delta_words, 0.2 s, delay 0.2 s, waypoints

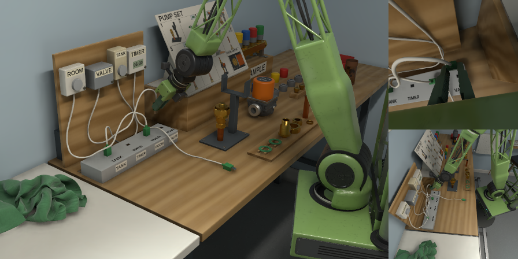R -110 642 1534, -51 79 34, 59 4 80, 19. Base. Camera 756, 1 42 91, 100 -3 0

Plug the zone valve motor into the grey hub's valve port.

R right 15 down 28 near 10 tipaway 1 ccw 1 tipright 2 close 19 B500500500
